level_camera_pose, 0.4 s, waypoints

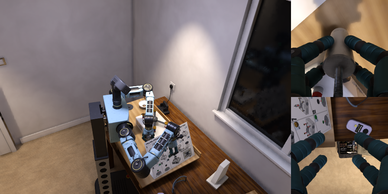R 193 1202 993, 0 100 0, 46 0 -89, 38, tips 19 -27 131, 19 28 131, -19 27 131, -19 -27 131. L 57 1398 1278, 0 100 0, -100 0 4, 13, tips 19 14 129, 19 -15 130, -19 -15 130, -19 15 130. Base. Camera 1607, 2 60 80, 100 -3 0
R548801498500600500546500411038t500500500i500500500m500500500r500500500 L514850569500600500400500504013t500500500i500500500m500500500r500500500 B500500500

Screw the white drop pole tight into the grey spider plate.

R548801498500600500546500411039 L513841580501600500435500424000t499480490i500531482m500531481r500470482
